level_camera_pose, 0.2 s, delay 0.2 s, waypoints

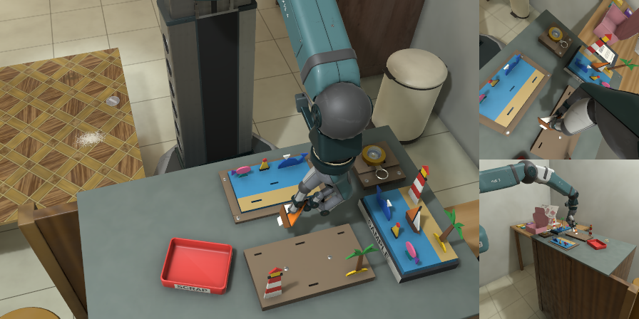R 103 698 477, -59 80 -10, 80 60 9, 0, tips 15 38 124, 16 52 126, 6 44 68. Base. Camera 1717, 0 77 64, 100 0 0
R526674369441580490580560509000t500500500i500500500m500500500 B500500500

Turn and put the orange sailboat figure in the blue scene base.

R523674380453586480549545575000t500506498i501494498m500500501
